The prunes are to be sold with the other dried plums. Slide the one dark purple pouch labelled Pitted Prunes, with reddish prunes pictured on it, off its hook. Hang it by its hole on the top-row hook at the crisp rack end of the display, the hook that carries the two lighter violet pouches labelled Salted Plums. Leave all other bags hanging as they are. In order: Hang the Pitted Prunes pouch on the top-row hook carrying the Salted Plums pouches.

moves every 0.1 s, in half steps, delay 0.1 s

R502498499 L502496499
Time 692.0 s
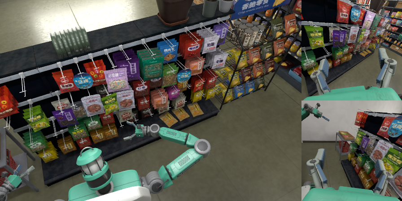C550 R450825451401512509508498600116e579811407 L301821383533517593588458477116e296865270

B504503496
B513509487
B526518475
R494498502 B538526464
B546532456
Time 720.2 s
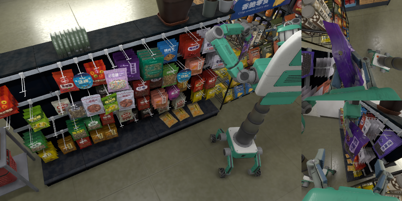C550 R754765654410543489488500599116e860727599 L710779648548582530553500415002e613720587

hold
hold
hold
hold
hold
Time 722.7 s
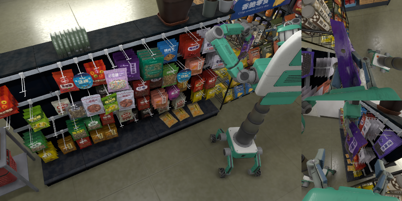C550 R754765654410543489488500599116e860727599 L710779648548582530553500415002e613720587

hold
hold
hold
hold
hold
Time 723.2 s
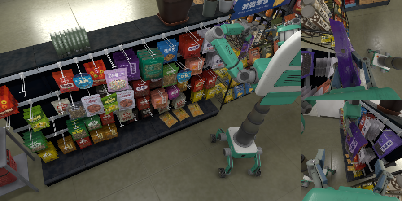C550 R754765654410543489488500599116e860727599 L710779648548582530553500415002e613720587

hold
hold
hold
hold
hold
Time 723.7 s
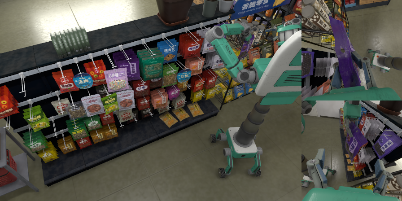C550 R754765654410543489488500599116e860727599 L710779648548582530553500415002e613720587

hold
hold
hold
hold
L492500506499500498500
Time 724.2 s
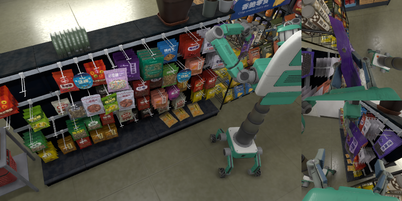C550 R754765654410543489488500599116e860727599 L710779648548582530553500415002e613720587

L482504515496500498500
L467512533493500497500
L456516546492500496500
L449520553491498494500
L448518554492498496500
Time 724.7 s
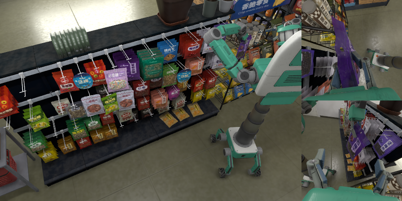C550 R754765654410543489488500599116e860727599 L703782656550582526553495415002e609728590

L448518551492500496500
L453516548492500496500
L463514538495500496500
L476508524496500498500
L490500510
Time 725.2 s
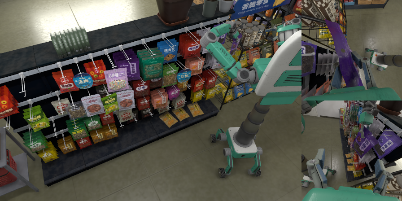C550 R754765654410543489488500599116e860727599 L692787668553582520552487416002e606737594

L497496500
hold
L500496497
hold
hold
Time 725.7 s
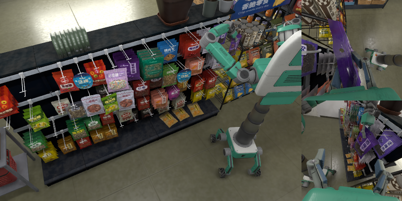C550 R754765654410543489488500599116e860727599 L691787669553582520552486416002e606737594

hold
hold
hold
hold
hold
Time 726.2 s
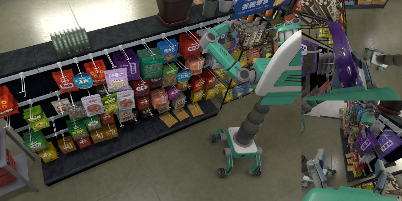C550 R754765654410543489488500599116e860727599 L691787669553582520552486416002e606737594

hold
hold
hold
hold
hold
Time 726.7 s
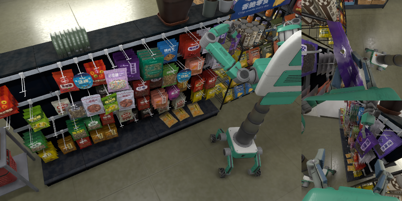C550 R754765654410543489488500599116e860727599 L691787669553582520552486416002e606737594

hold
hold
hold
hold
hold
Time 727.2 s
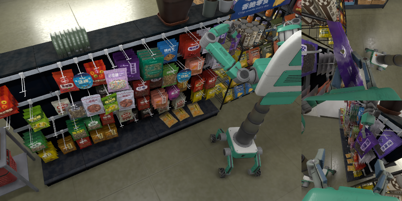C550 R754765654410543489488500599116e860727599 L691787669553582520552486416002e606737594

hold
hold
hold
hold
hold
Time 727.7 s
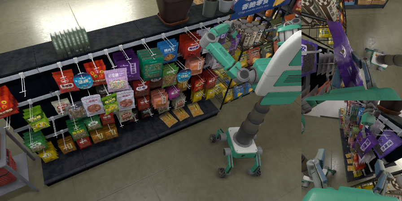C550 R754765654410543489488500599116e860727599 L691787669553582520552486416002e606737594

hold
hold
hold
hold
hold
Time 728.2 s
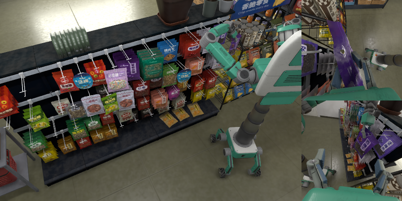C550 R754765654410543489488500599116e860727599 L691787669553582520552486416002e606737594

hold
hold
hold
hold
hold
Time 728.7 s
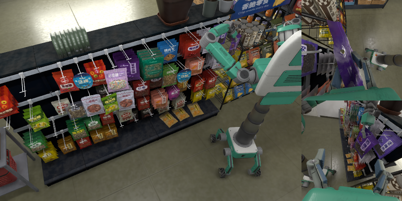C550 R754765654410543489488500599116e860727599 L691787669553582520552486416002e606737594

hold
hold
hold
hold
hold
hold
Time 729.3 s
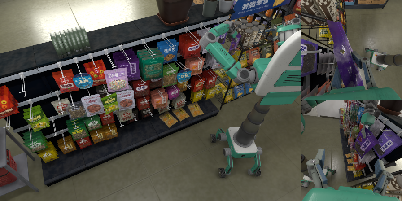C550 R754765654410543489488500599116e860727599 L691787669553582520552486416002e606737594

hold
hold
hold
hold
hold
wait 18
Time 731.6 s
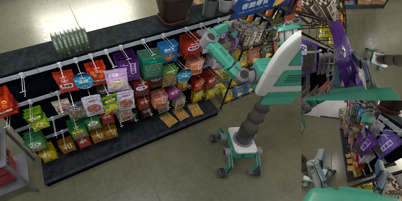C550 R754765654410543489488500599116e860727599 L691787669553582520552486416002e606737594

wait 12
L500484500
L501474504
L500474510
L496482512
L493494515
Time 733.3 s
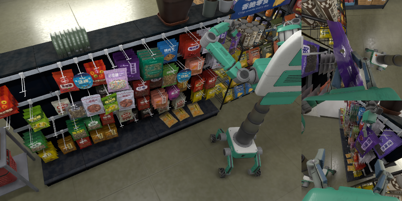C550 R754765654410543489488500599116e860727599 L690784671553582520552486416002e607736595

L495502513
L494508512
L494506512
L492508510503498500500
L495508511
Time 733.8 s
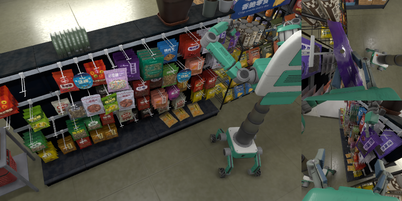C550 R754765654410543489488500599116e860727599 L689785675553582520552486416002e608738597

L494508509503500500500
L495508511503500500500
L495508511504500502500
L494508512
L492508513504500502500
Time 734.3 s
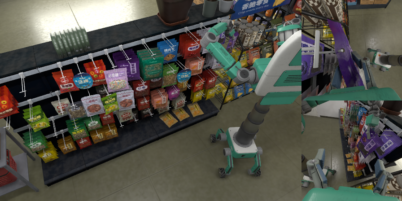C550 R754765654410543489488500599116e860727599 L687788678553582522553489416002e608739598

L492508513504500502500
L492508516507500503500
L489506520507500503500
L489504522510500503500
L488504525510500503500
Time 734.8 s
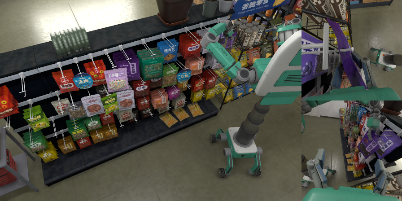C550 R754765654410543489488500599116e860727599 L685791684551582526553494415002e609741600

L487504524508498504500
L487504524507498503500
L485500528
L483498532
L481498535501500502500
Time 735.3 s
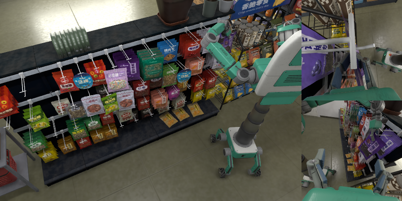C550 R754765654410543489488500599116e861727599 L681793691549582531554500416002e611743602

L481498535
L483502532
L487508526
L493514515
L498516504
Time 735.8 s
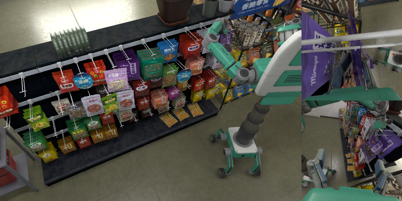C550 R754765654410543489488500599116e860727599 L677794699549582531553500415002e614746605

hold
hold
L499502498
hold
hold
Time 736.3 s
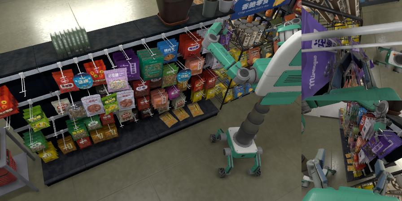C550 R754765654410543489488500599116e860727599 L677796700549582531553500416002e614747606

hold
hold
hold
hold
hold
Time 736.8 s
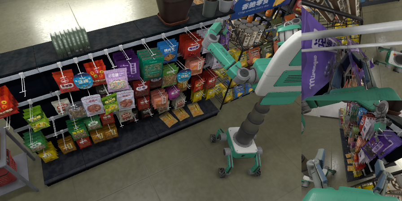C550 R754765654410543489488500599116e860727599 L677796700549582531553500416002e614747606

hold
hold
hold
hold
hold
hold
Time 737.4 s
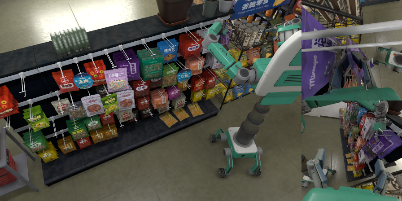C550 R754765654410543489488500599116e860727599 L677796700549582531554500416002e614747606

hold
hold
hold
hold
hold
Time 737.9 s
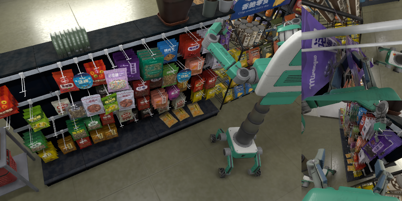C550 R754765654410543489488500599116e860727599 L677796700549582531554500416002e614747606

hold
hold
hold
hold
hold
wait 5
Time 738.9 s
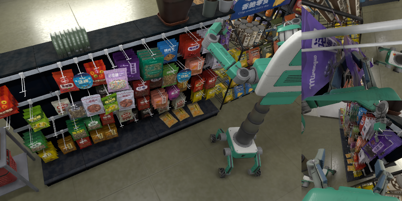C550 R754765654410543489488500599116e861727599 L677796700549582531554500416002e614747606

hold
hold
hold
hold
hold
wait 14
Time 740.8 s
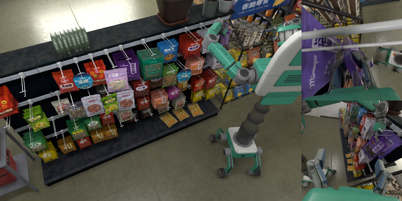C550 R754765654410543489488500599116e860727599 L677796700549582531554500416002e614747606

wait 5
L501502494500500500540
hold
hold
L500500497
hold
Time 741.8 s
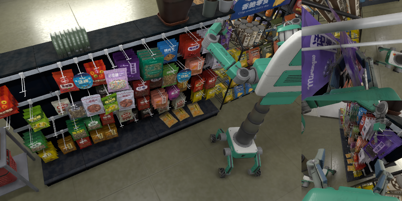C550 R754765654410543489488500599116e860727599 L677797700549582531554500416046e614747606

hold
hold
hold
hold
hold
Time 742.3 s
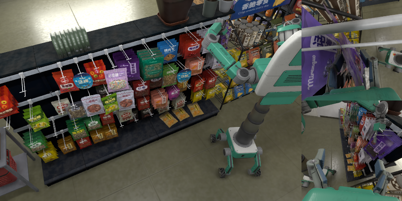C550 R754765654410543489488500599116e860727599 L677796700549582531554500416046e614747606

hold
L502496496
hold
hold
hold
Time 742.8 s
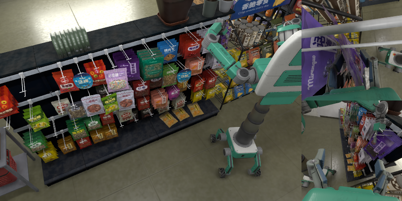C550 R754765654410543489488500599116e861727599 L677796700549582531554500416046e614747606

hold
hold
hold
L495488493
L489476488
L477458482
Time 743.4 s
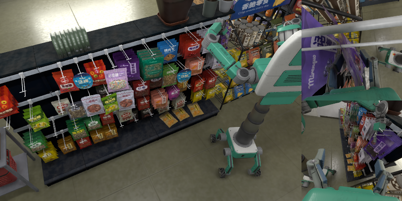C550 R754765654410543489488500599116e861727599 L676795699549582531554500416046e613746605

L469444477
L467436474
L467436474
L468438476
L468440479
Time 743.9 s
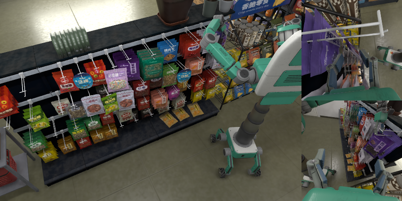C550 R754765654410543489488500599116e861727599 L668782694549582531554500416046e608743600

L475454481e498484490
L482466485e501486494
L491482491
hold
hold
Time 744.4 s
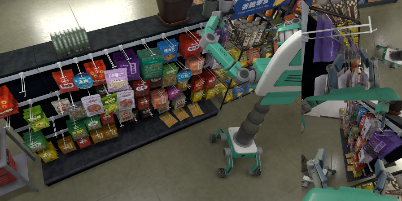C550 R754765654410543489488500599116e861727599 L663773691549582531554500416046e606739595

hold
hold
hold
hold
L505496497
hold
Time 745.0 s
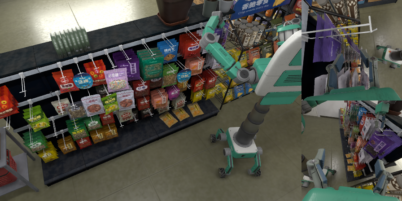C550 R754765654410543489488500599116e861727599 L663773691549582531554500416046e606739595

hold
L500496497
hold
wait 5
L507496485
L514496471
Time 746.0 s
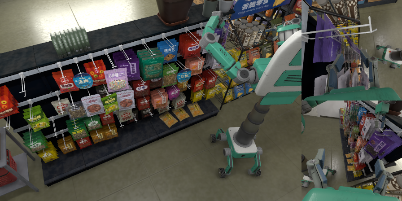C550 R754765654410543489488500599116e861727599 L664773691549582531554500416046e606739595

L524496447
L533496428
L540496408
L546496399
L548496395
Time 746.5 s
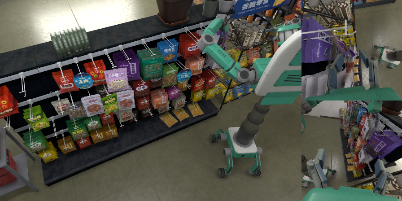C550 R754765654410543489488500599116e861727599 L672773672549582532554501416046e599736585

L548498398
L545498404
L539498416
L529496438
L518496460
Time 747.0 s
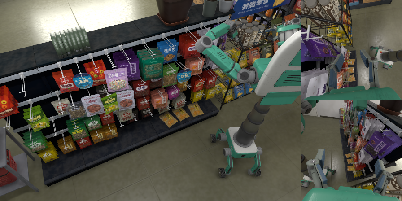C550 R754765654410543489488500599116e860727599 L683773651548582532554501416046e594733576

L509496481
hold
hold
hold
hold
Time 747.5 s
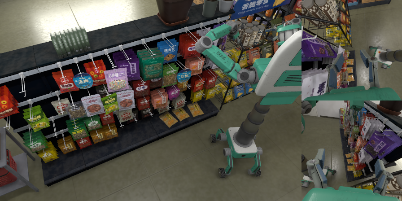C550 R754765654410543489488500599116e860727599 L683773649549582531554500416046e594733575

L502498496
hold
hold
hold
hold
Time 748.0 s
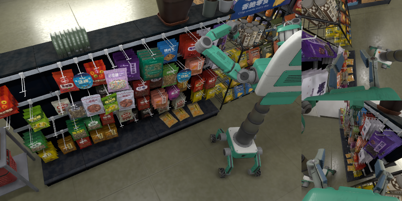C550 R754765654410543489488500599116e860727599 L684773648549582531554500416046e594733575

hold
hold
hold
hold
hold
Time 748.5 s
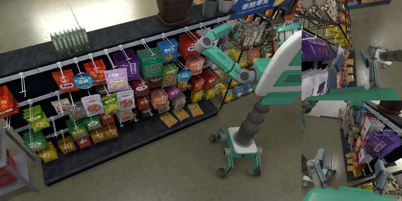C550 R754765654410543489488500599116e860727599 L684773648549582531554500416046e594733575

done
